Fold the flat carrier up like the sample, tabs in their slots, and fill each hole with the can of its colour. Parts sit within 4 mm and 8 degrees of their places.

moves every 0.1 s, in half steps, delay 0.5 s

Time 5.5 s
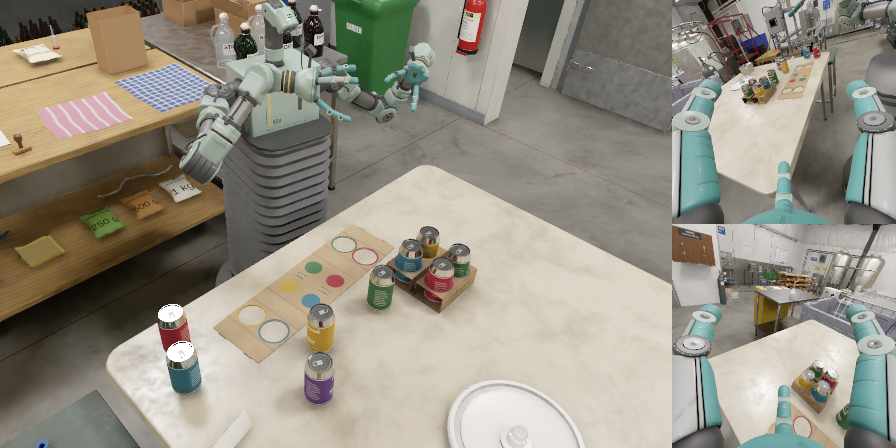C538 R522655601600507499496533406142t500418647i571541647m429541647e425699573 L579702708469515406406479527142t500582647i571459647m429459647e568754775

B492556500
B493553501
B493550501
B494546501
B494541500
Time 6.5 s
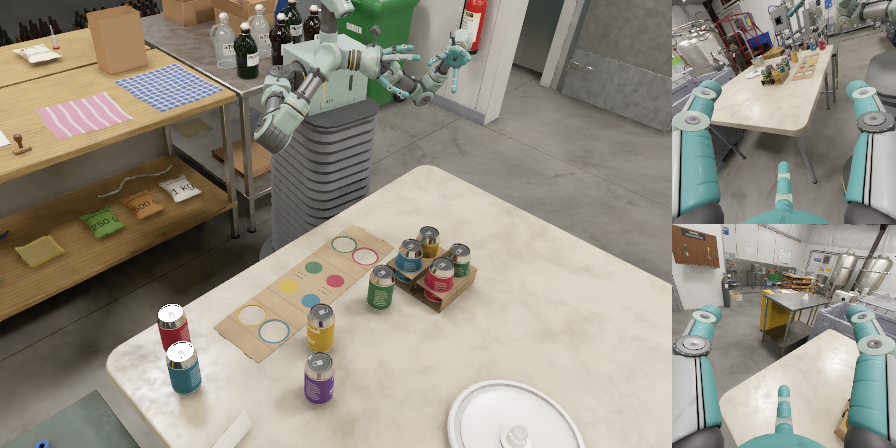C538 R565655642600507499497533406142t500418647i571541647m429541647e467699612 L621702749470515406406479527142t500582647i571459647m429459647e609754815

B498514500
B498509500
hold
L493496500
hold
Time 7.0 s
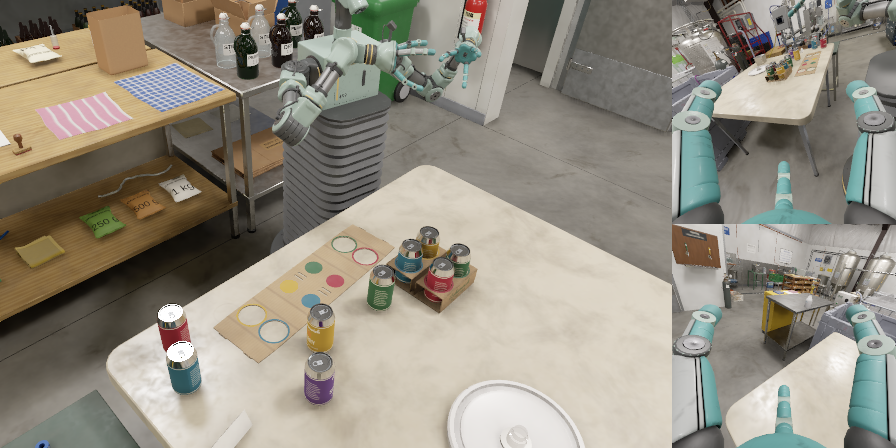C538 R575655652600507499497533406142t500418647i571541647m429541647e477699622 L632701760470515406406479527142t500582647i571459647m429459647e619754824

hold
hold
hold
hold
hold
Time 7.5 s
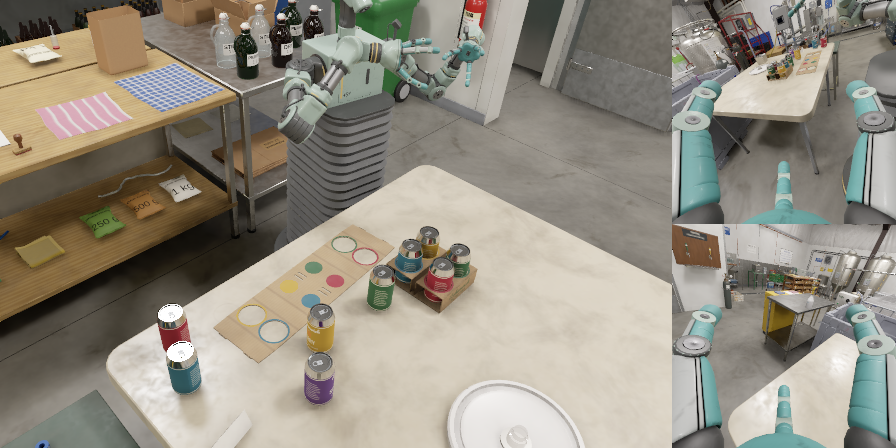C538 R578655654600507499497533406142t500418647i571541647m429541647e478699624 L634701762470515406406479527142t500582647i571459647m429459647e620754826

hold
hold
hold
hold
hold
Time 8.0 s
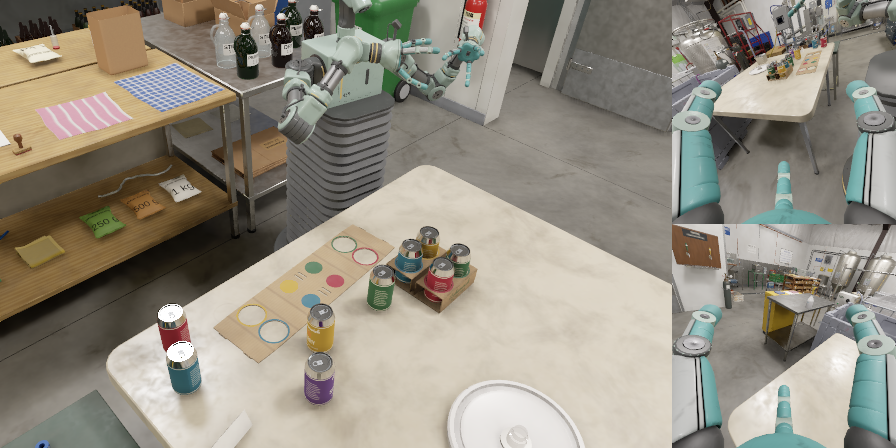C538 R578655654600507499497533406142t500418647i571541647m429541647e479699624 L634702762470515406406479527142t500582647i571459647m429459647e620754826

R497504502e500508500 L496504501e502506499
R496518501e500522500 L496516501e502520499
R496536501e500540500 L496536501e500538500
R496552501e500556500 L498552501e497552499
R496560501e500562500 L498560501e493558500
R496556501e500558500 L498556501e496554501
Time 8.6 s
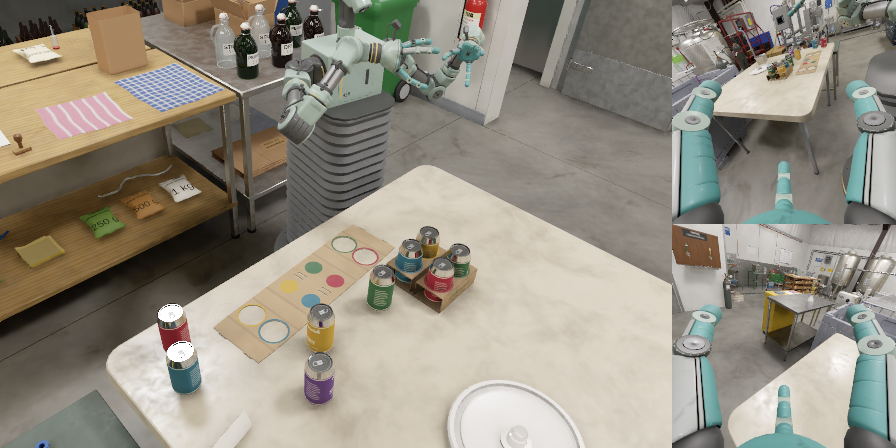C538 R578655654600507499497533406142t500418647i571541647m429541647e479699624 L634702762470515406406479527142t500582647i571459647m429459647e620754826

R496548501e500552500 L496548501e500550500
R497544502e503550501 L496544501e503548501
R497546502e503552501 L496546501e502548499
R498544501e503550501 L497544499e502546499
R497544499e500548500 L497542499e502546499
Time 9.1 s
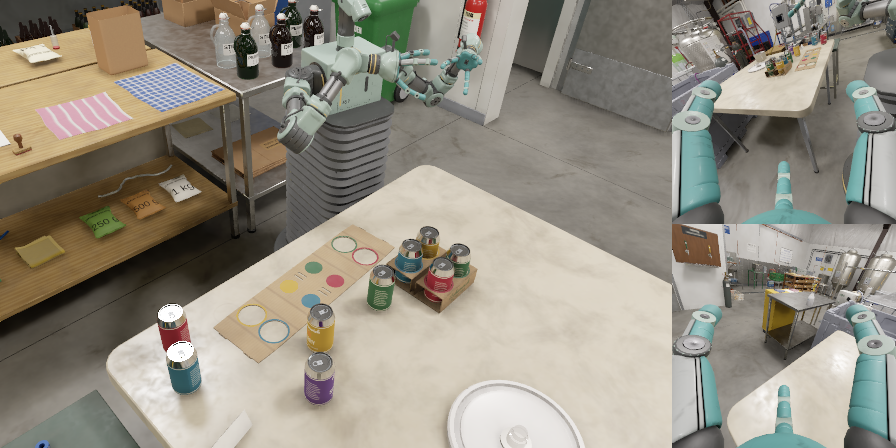C538 R578667654600507499497533406142t500418647i571541647m429541647e478710624 L634713762470514406406479527142t500582647i571459647m429459647e619765826

R497534499e503540501 L497532499e509540499
R496522501e503528501 L497520502e512528499
L497506502
hold
hold
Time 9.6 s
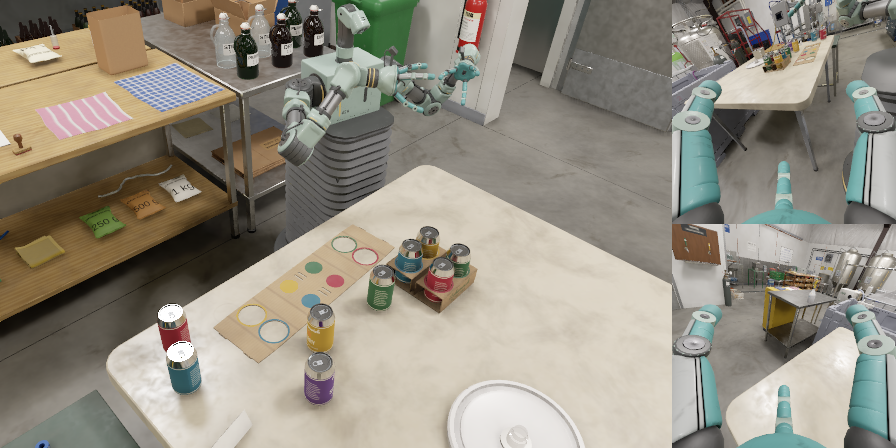C538 R578677654600507499497533406142t500418647i571541647m429541647e478721624 L634724762470515406406479527142t500582647i571459647m429459647e619776826

hold
hold
hold
Rt500512505i495497503m505497503
Rt500544510i483492507m516491507
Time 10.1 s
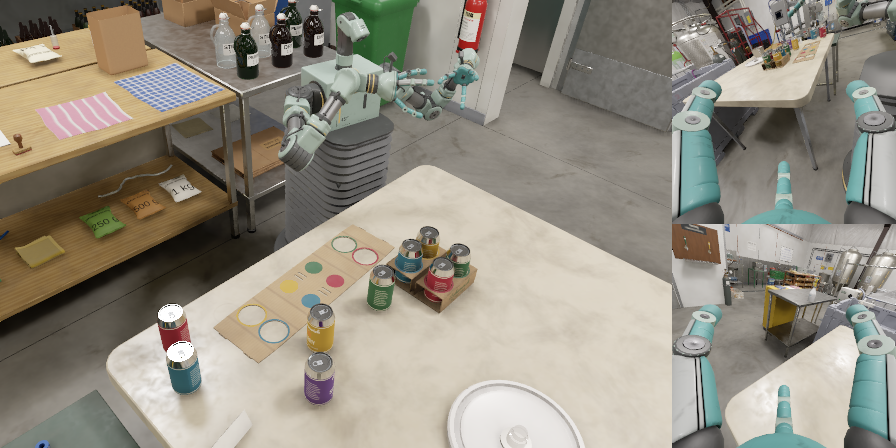C538 R578680654600507499497533406142t500418647i571541647m429541647e479724624 L634726762470515406406479527142t500582647i571459647m429459647e620779826

Rt500574504i463482510m535479510
Rt500591484i453477507m545473507
Rt500570476i458479502m541476502
hold
Rt500513491i491496499m508495499
Ri497498498m503498498
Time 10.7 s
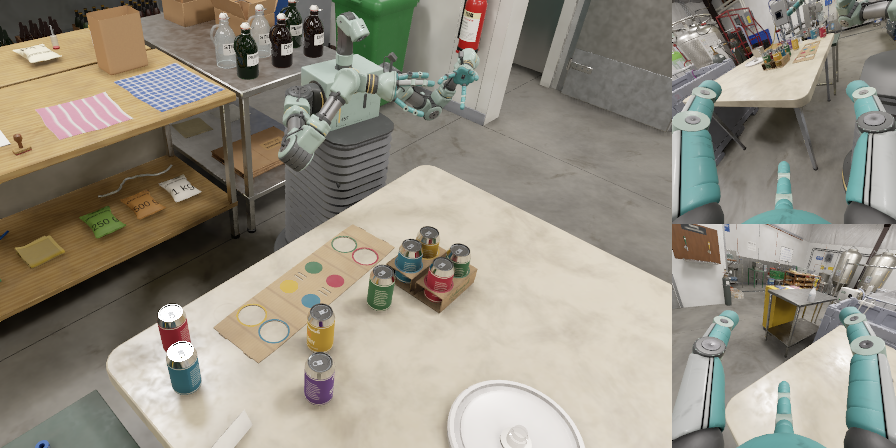C538 R578680654600507499497533406096t500460657i555533653m444532653e479724624 L634726762470515406406479527142t500582647i571459647m429459647e620779826

Rt500495503i496496489m505497489
Rt500478513i497494471m505498471
Rt500476512i502497458m500501458
Rt500478509i507501465m495504465
Rt500483507m496505479
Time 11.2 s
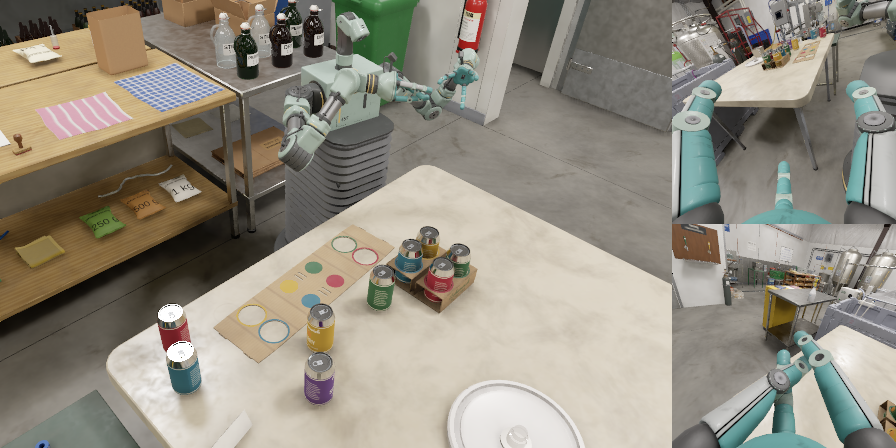C538 R578680654600507499497533406031t500530633i516514656m482510656e479724624 L634726762470515406406479527142t500582647i571459647m429459647e620779826

Rt500491503i503503495m497503495
Ri502502498m498501498
L497498499t500497500i498501500m502501500
R487504485507500503500t500499500 L499500491503500505500t500493502i491505503m509505503
R476516465513502508500 L503506479508502512500t500499500i499501500m501501500
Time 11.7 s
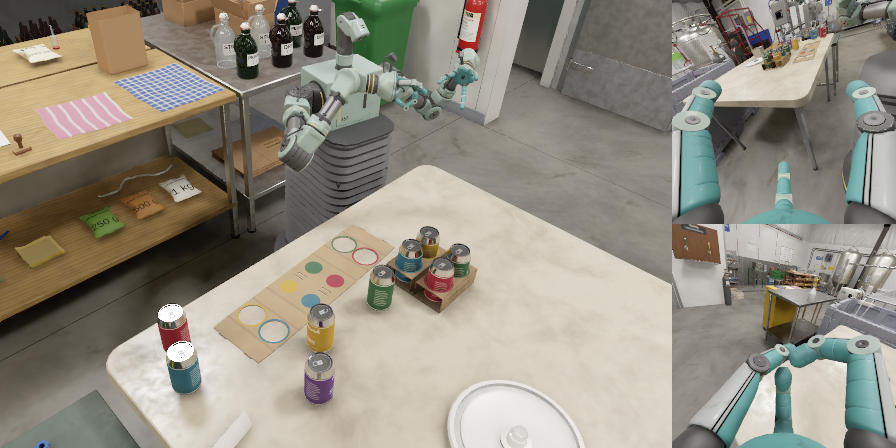C538 R578680654600507499497533406008t500503646i515508611m486508611e479724624 L634726762470515406406479527142t500582647i571459647m429459647e620779826

R457532433525506515500 L508512458518502524500t500497499i497502499m503502499
R443546408535508520500 L512518439527504533500t500498499
R432558389542510522500 L518526420536502543500t500496499i497501499m503501499
R429564381544510526500 L523534405542502551500t500494500i496502500m504502500
R428570380544512526500 L528538394550498556500t500493500i496502500m504502500
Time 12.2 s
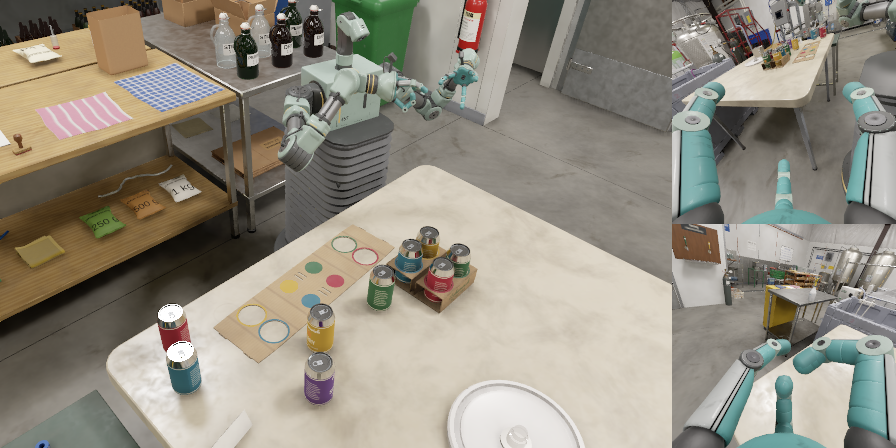C538 R577681653600508499497535406009t500500647i516510609m484509609e478724624 L634727761470515406406477527138t500578648i567462648m433462648e620779826

R429572381544514526500 L527540390553498556500i494504500m506504500
R431574387541516525500 L526538393553494553500t500493501i498501501m502501501e563428465
R435572394537516523500 L525536398551494550500t500490502i483510502m517510502e560428457
R439572399535518522500 L524534404550490546500t500498500i494503500m506503500e558440439
R441572402533518521500 L524532407551488543500t500495499i494503499m506503499e555450424
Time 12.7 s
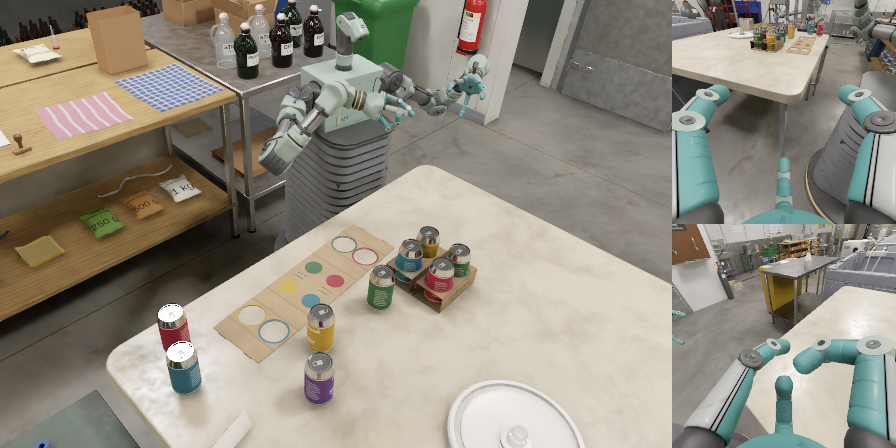C538 R565693631597525498483557420009t500500647i516510609m484509609e463730625 L638733746461526412419445520128t500572647i563464647m437464647e626773825

R441576402533520521500 L520538409549488540500t500495500i493504500m507504500
R440580401535520522500 L515552412540490538500t500501499i499501499m501501499
R438588395535522522500 L506574423528492534500t500495499i497502499m503502499
R437590393533524524500 L494598441507494529500t500491499i498502499m502502499
R438594395532526522500 L485614460493496522500t500488500i496502500m504502500
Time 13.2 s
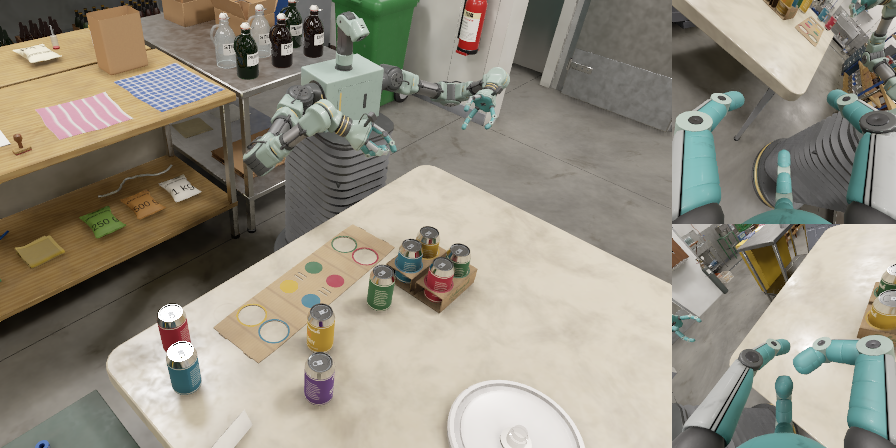C538 R550711604590544496461574445009t500500647i516510609m484509609e449732628 L645743721450543425450415485104t500562647i551470647m449470647e642756814

R439594399530528523500 L478622471482498520500t500491500i496503500m504503500
R440596401530528523500 L478616479480500516500t500496500i496502500m504502500e451592488
R444596403527528523500 L480596482482500512500t500496500i496502500m504502500e457576486
R448590409523526520500 L487570487488500508500t500496500i491505500m509505500e468554485
R458574427518522517500 L491538494493500504500t500495500i496502500m504502500
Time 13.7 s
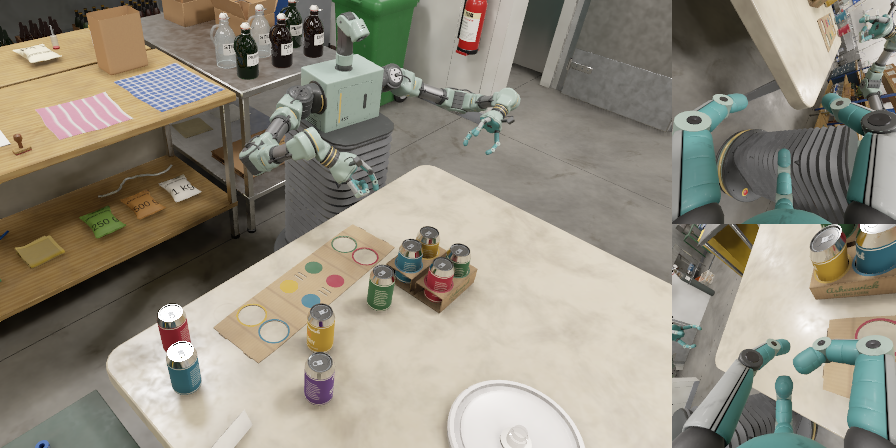C538 R536732581580560496442577473009t500500647i516510609m484509609e448731628 L646760705442542430474409468088t500551646i546474647m454474647e644763801

R469548451512516511500 Lt500495500i496502500m504503500
R483524475 Lt500498500m501501500
R493508493502504503500 L499496503t500490498i485509497m515508497
Lt500498500i497502500m503502500
hold
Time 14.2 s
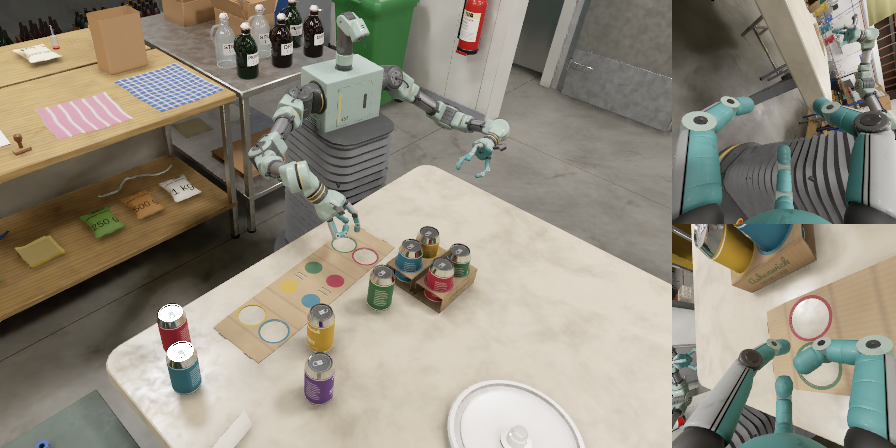C538 R525751561570571495428570499009t500500647i516510609m484509609e455730626 L642779701439528426482404478073t500544646i539478647m462478647e636777799

hold
hold
Lm499499500
R499494506 L498496504
R497494507 L498494504
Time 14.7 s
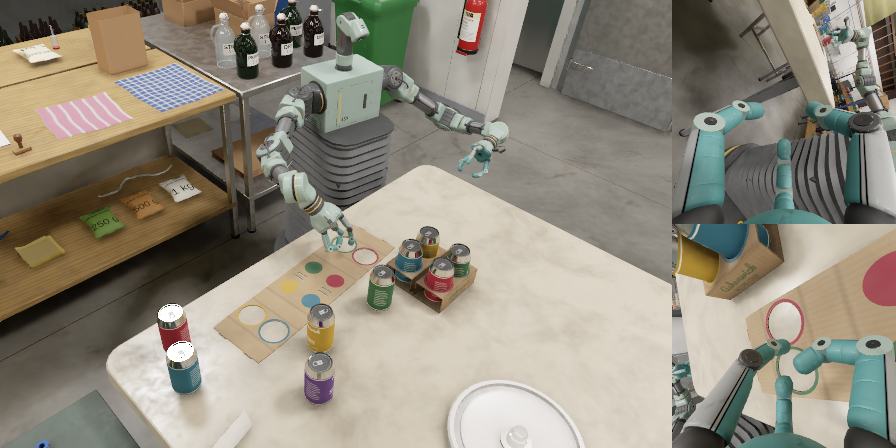C538 R522756556567574495426567506009t500500647i516510609m484509609e461728625 L642780701439527426483404479058t500538646i532482646m468482646e635778799

hold
hold
hold
R499500503 Lt500499500i499500500m501500500
R498520504 Lt500497499i495503499m505503499
R494540506 Lt500487497i484509495m516509495
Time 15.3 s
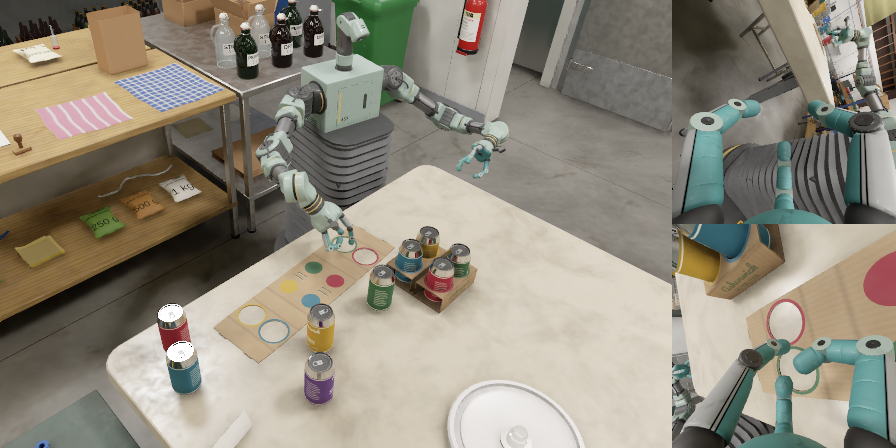C538 R522756557566575495426567506009t500500647i516510609m484509609e461728625 L642780701439528426482404479062t500539646i534481647m466481647e635778799

R494552506 Lt500496500i496503500m504502500
R494548506 Lt500498501i498501501m502501501
R493540504 Lt500499502i500500503m500500503
R489530505 Lt500497501i498501501m502502501
R491516504 Lt500496500
Lt500493498i490506497m509505497
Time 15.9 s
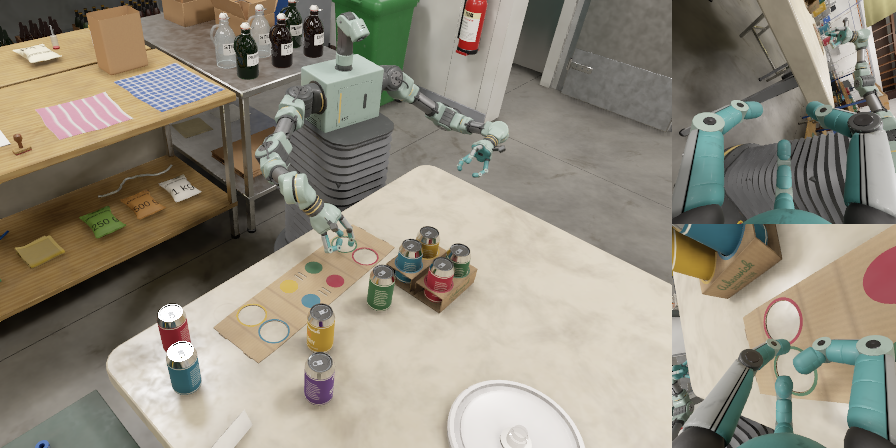C538 R522760557566575495426567506009t500500647i516510609m484509609e459731625 L642780701439527426483404479043t500531645i525486644m475485644e635778799

Lt500497500i497502500m503502500
R499508503t500504498 Lt500496500i498501500m503501500
Rt500505498 Lt500491497i489506495m511506495
Rt500506497 Lt500498500i500500501m500500501
R502508506 Lt500495498i492505497m508504497
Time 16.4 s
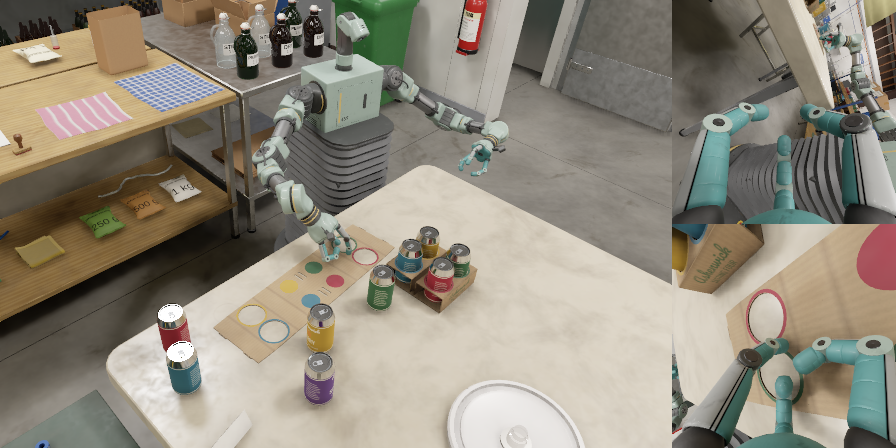C538 R520767557567574494426567506011t500497648i516510609m484509609e457734626 L642780701439527426482404479041t500529647i524486647m475486647e635778799

R515508522t500507497 Lt500502502i502499503m498499503
R532508544t500507497 Lt500498500i496502499m504502499
R552510566t500507497 Lt500488495i485509492m515509492
R566512583e476544514 Lt500497501i498501501m502501501
R574512592 Li501499503m499499503
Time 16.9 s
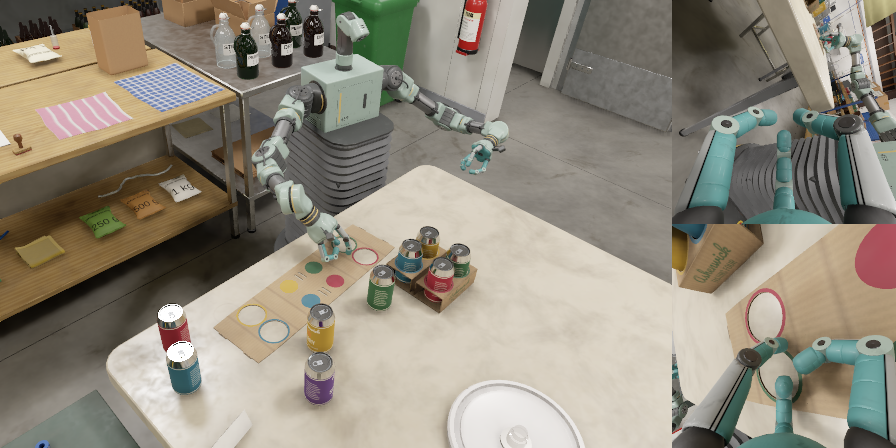C538 R520767557567574494426567506011t500497648i516510609m484509609e457735626 L642780701439527426483404479020t500520644i515492644m485491644e635778799

R579512596 Lt500502504m496497505
R579514596t500503498 Lt500498501
R579514596t500502499 Lt500494497i493504496m507504496
R578514597 Lt500487493i484510490m517510489
R579514599t500501500 Lt500497499i497502499m504502498
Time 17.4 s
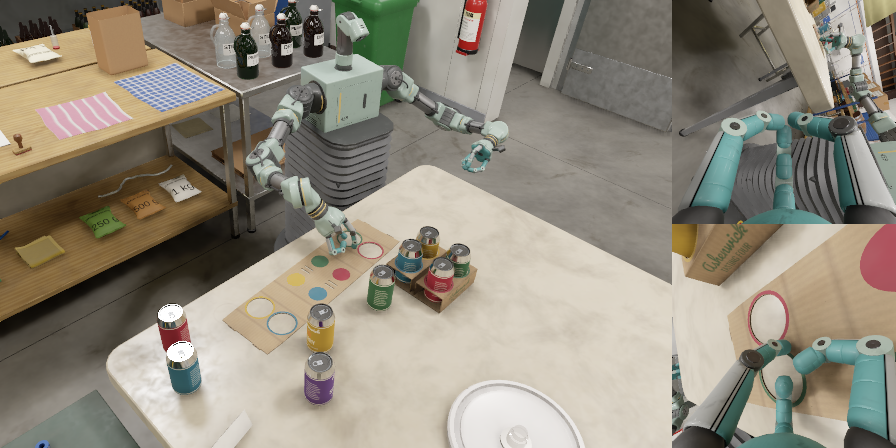C538 R529766568567574494426567506010t500502646i516510609m484509609e451741629 L642780701439527426482404479006t500514644i508496644m491495643e635778799

R579514599 Lt500495499i494503497m507504497
R581512598t500501500 Lt500501501i500499500m501500500
R579512596 Lt500503502i505496503m495497503
R579512596t500501499
R578512597 Lm496497502
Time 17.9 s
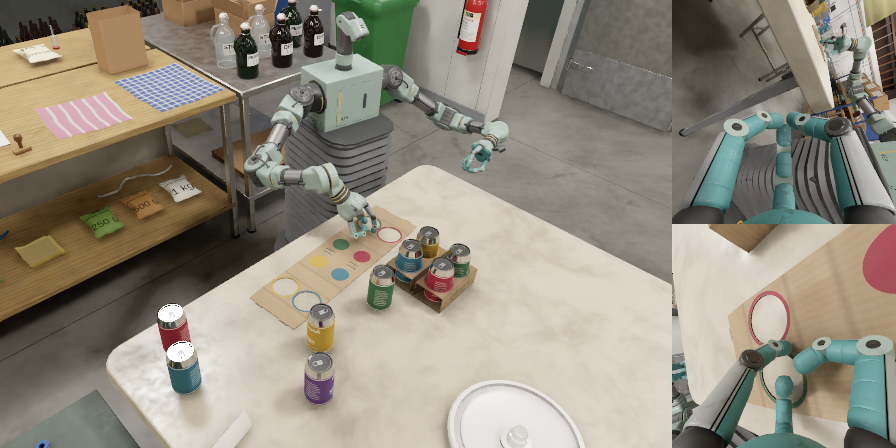C538 R545766588567574493426567506010t500502646i516510609m484509609e451746629 L642780701439527426483404479000t500509643i506498643m494497643e635778799

R578512597e570526496
R579510599
R578510597
R576510598
R576510598
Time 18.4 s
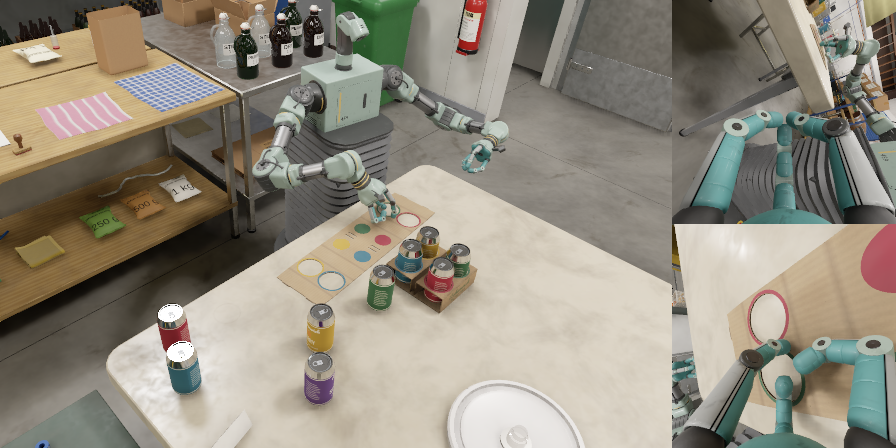C538 R562766608567574494427568506009t500500647i516510609m484509609e460749628 L642780701439527426483404479008t500512646i510494646m490495646e635778799

R576510598
R578510597
R577510595t500503500
R577510595
R575510597
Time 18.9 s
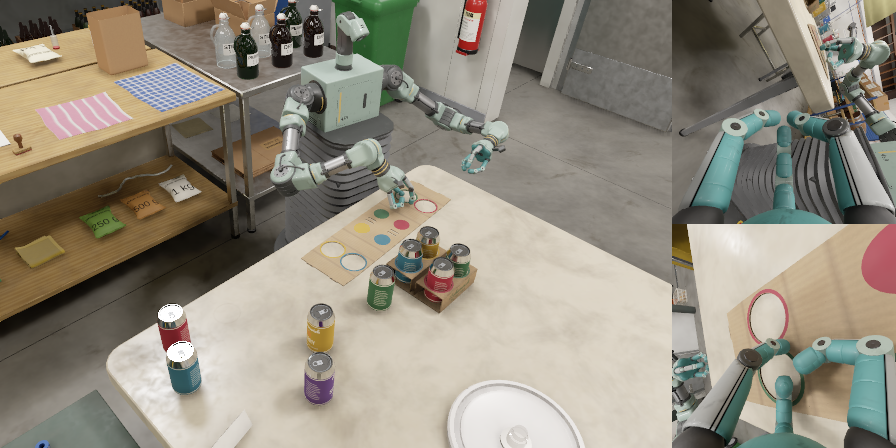C538 R577766626567574494427568506009t500499646i516510609m484509609e473751628 L642780701439527426483404479010t500513646i511493647m489494647e635778799

R576510598
R576510598t500504498e600482526
R576510594e593464524
R565510582e581462523
R549512566t500504497e566470523
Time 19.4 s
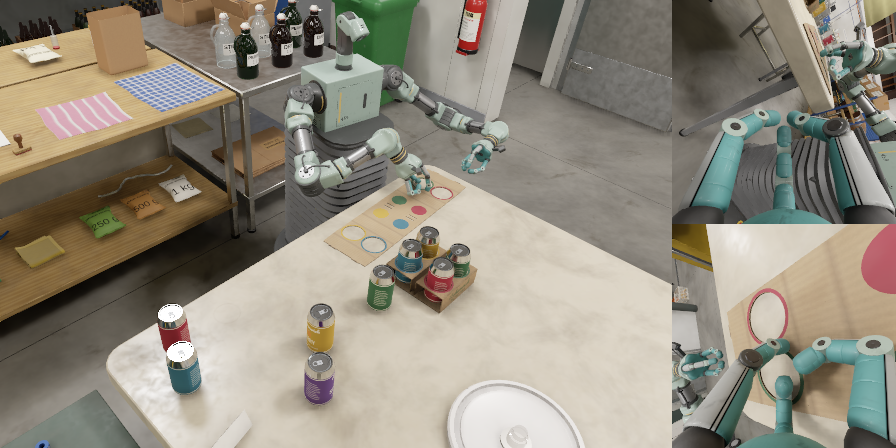C538 R593766646567574494427568506010t500499648i516510609m484509609e493751629 L642780701439527426483404479010t500513646i511493647m489494647e635778799

R529512543e540486516
R513510523
R506498506501496502500e504486499
R506486498500490500500t500503499
R504474495499480496500
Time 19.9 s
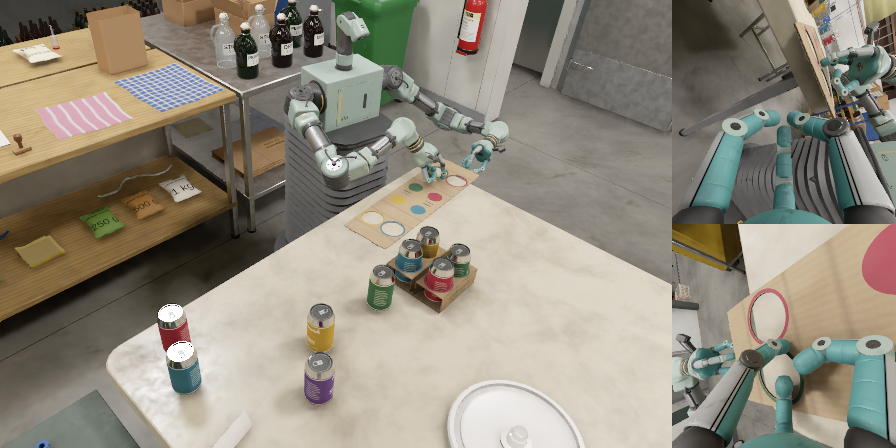C538 R611766667567574494427568506009t500500647i516510609m484509609e516744635 L642780701439527426483404479010t500513646i511493647m489494647e635778799

R499466496499470491500t500500501
R495468496500468490500t500498501
R495478496500472490500t500497501
hold
R497494499501492497500
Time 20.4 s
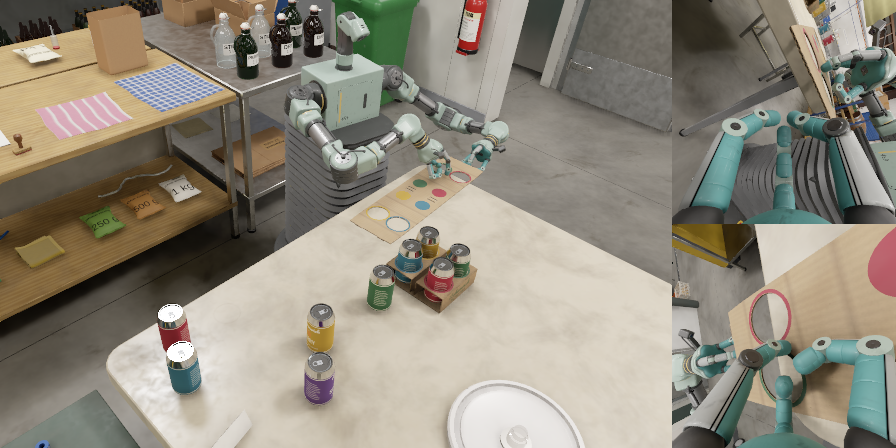C538 R614766671567574497426567503011t500503645i516510609m484509609e518741636 L642780701439527426483404479010t500513646i511493647m489494647e635778799

hold
hold
hold
hold
hold
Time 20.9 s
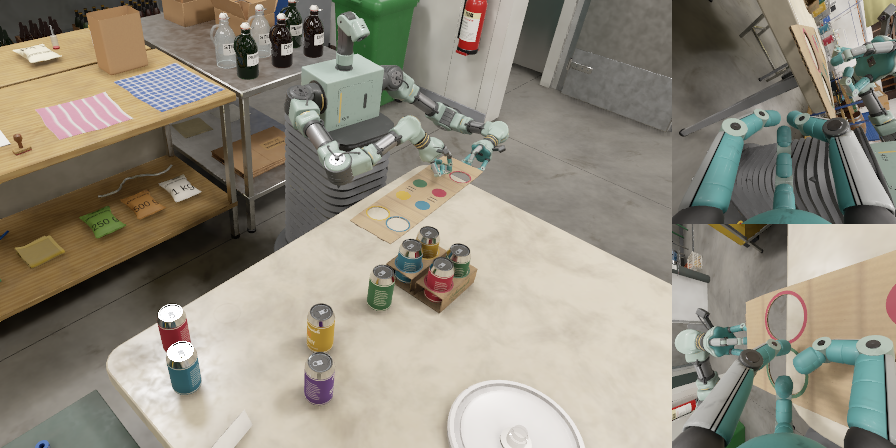C538 R614761670571570510431572490009t500500646i516510609m484509609e514742634 L642780701439527426483404479010t500513646i511493647m489494647e635778799

R497498499
R496498498 L494496499
hold
hold
R496498501
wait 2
R494502502501492497500
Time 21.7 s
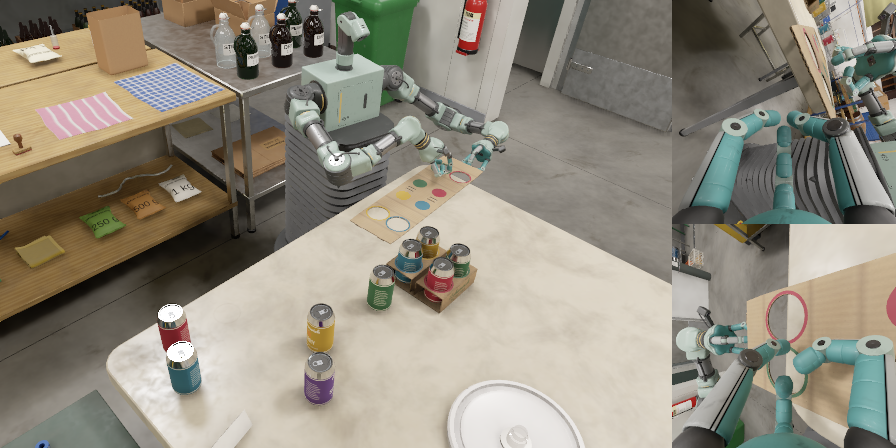C538 R614761670571570511431572490009t500500646i516510609m484509609e513742634 L642780701439527426483404479010t500513646i511493647m489494647e635778799

R491506501501486494500
R491518501500484493500
R493526500501488494500
R490532500
R487530499
R484528498
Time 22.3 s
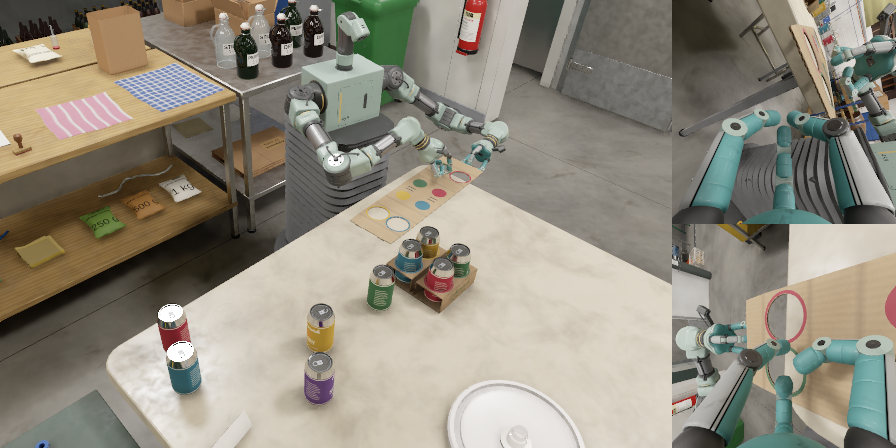C538 R614761670571569512432572488009t500500646i516510609m484509609e513742633 L642780701439527426483404479010t500513646i511493647m489494647e635778799

R482524498
R487524499
R493520500t500505498
Rt500509496m500501500
Rt500510496
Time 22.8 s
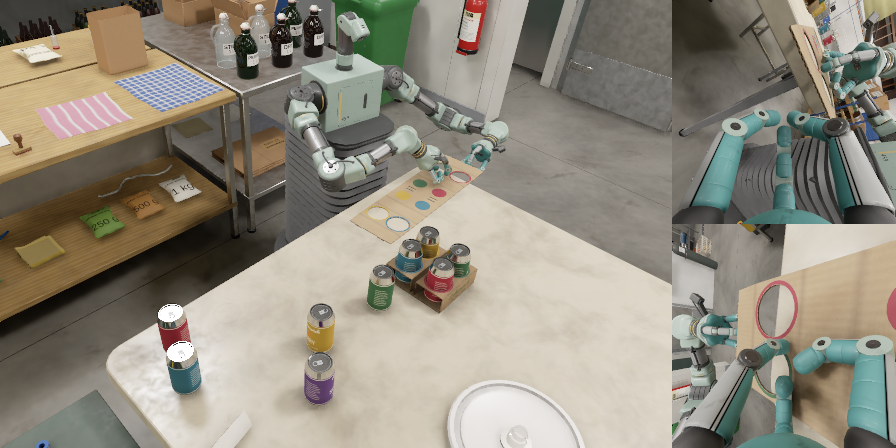C538 R612767670572567517435574484010t500499647i516510609m484509609e509749633 L642780701439527426483404479010t500513646i511493647m489494647e635778799

Rt500511495
Rt500510496
Rt500511495
Rt500512494m499502500 L499498498
R497518502501500504500t500513493
Rt500514493
Rt500515492 L500498500
Rt500516492
Rt500517491
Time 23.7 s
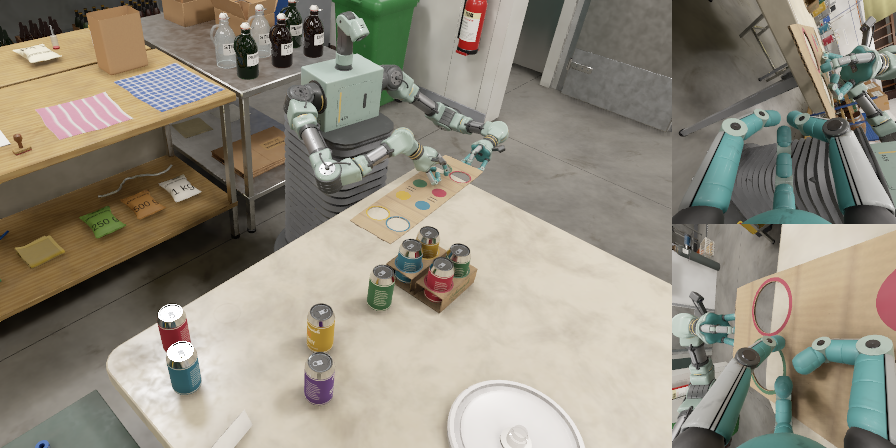C538 R610768669573566517436575484014t500493650i516509608m484509608e506751633 L642780701439527426483404479010t500513646i511493647m489494647e635778799

Rt500518490
Rt500519489 L490496492
Rt500519489 L474494476497502502500
Rt500520488 L460490462495504503500
Rt500521487m500500501 L451484453494504506500
Rt500522487 L456474460495504503500
Rt500523486 L472462473498502501500
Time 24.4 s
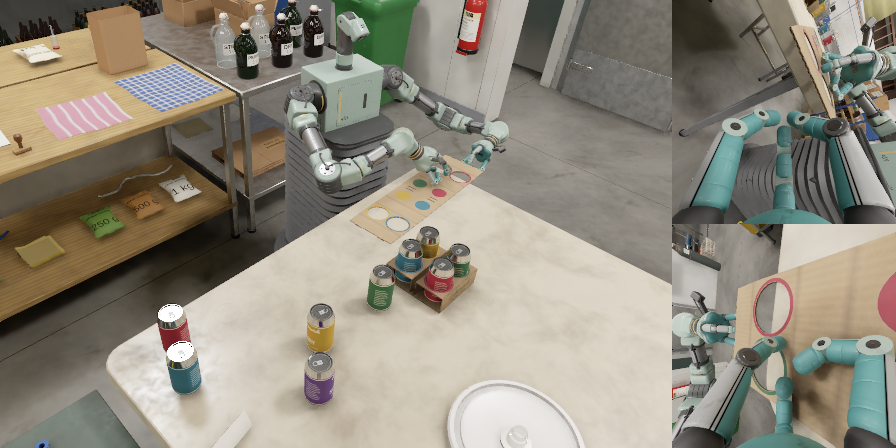C538 R611767669574565518437576484013t500494649i516510608m483510608e506751633 L642780701439527426483404479010t500513646i511493647m489494647e635778799

Rt500523485m500500501 L486452490502502496500
Rt500522485 L496446498507500493500t500502501
Rt500522485m500499500 L496442498512500489500t500504502
Rt500523485 L494442494514500488500t500505502
Rt500523484 L487446487517500486500t500506503
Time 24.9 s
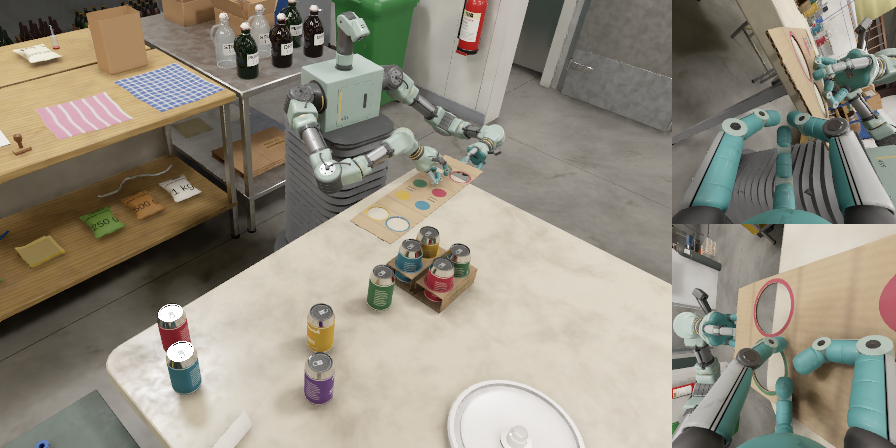C538 R611767669574565518437576484012t500497649i516510608m483510608e506751633 L634776693436523427485403483009t500511646i511493647m489494647e634781793

L479450480516500484500t500507503
Rt500524483 L475458474518500483500t500508503e526464460
L469464468519500482500t500508503
L465474463519500482500t500509503
Rt500524483 L463482460519500482500t500510504
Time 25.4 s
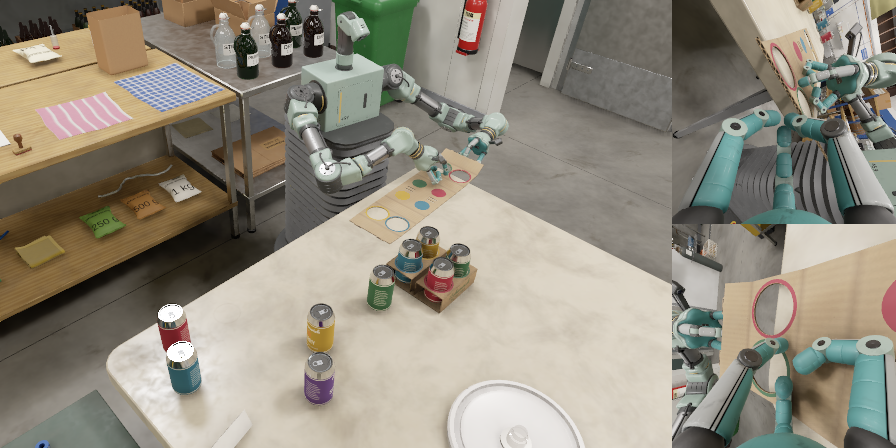C538 R611766669574565517438576484011t500497648i516510608m483509609e506751633 L633765692438534429478406475007t500509645i511493647m489494647e640773791

L462496458519500482500t500510504
Rt500520485 L463506460522500483500
L465516463520500484500
Rt500519486 L470524470517500486500
L476528475514500488500
